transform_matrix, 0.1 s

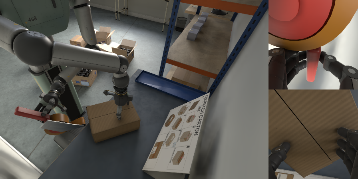R 549 29 122, -2 1 -100, -42 91 2, 90, tips 0 -54 145, 23 53 147, 0 53 146, -23 53 146. L 333 -270 228, 67 -70 24, 44 64 62, 16, tips 0 17 144, 23 -16 147, 0 -16 146, -23 -17 146. Base. Camera 860 -330 776, -38 58 -72, 82 58 4
right matrix: -0.908 -0.419 -0.019 0.549 -0.420 0.908 0.010 0.029 0.013 0.017 -1.000 0.122; gripper: 0.090; thumb: 0.000 -0.054 0.145; index: 0.023 0.053 0.147; middle: 0.000 0.053 0.146; ring: -0.023 0.053 0.146
left matrix: 0.593 0.443 0.672 0.333 0.312 0.644 -0.699 -0.270 -0.742 0.624 0.243 0.228; gripper: 0.016; thumb: 0.000 0.017 0.144; index: 0.023 -0.016 0.147; middle: 0.000 -0.016 0.146; ring: -0.023 -0.017 0.146
base: 0.000 0.000 0.000

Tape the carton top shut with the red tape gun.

right matrix: -0.905 -0.425 -0.033 0.549 -0.425 0.905 0.022 0.026 0.020 0.034 -0.999 0.114; gripper: 0.092; thumb: 0.000 -0.056 0.145; ring: -0.023 0.051 0.147
left matrix: 0.601 0.435 0.670 0.337 0.322 0.635 -0.702 -0.266 -0.731 0.638 0.242 0.227; gripper: 0.001; thumb: 0.000 -0.010 0.129; index: 0.023 0.003 0.139; middle: 0.000 0.002 0.139; ring: -0.023 0.001 0.139
